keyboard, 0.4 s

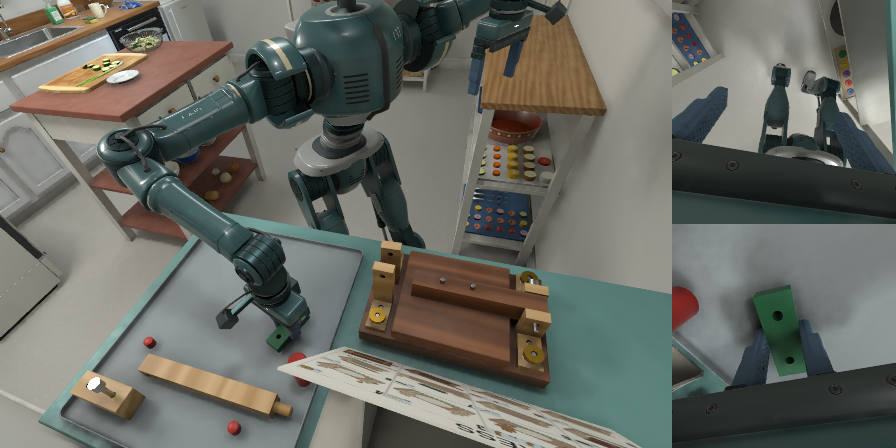R -152 594 322, 0 100 0, -79 0 61, 31. L 306 327 735, 0 100 0, -81 0 -59, 110. Base. Camera 613, -7 70 71, 100 10 0

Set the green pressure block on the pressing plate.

R> d16 r56 w1 e6 x30
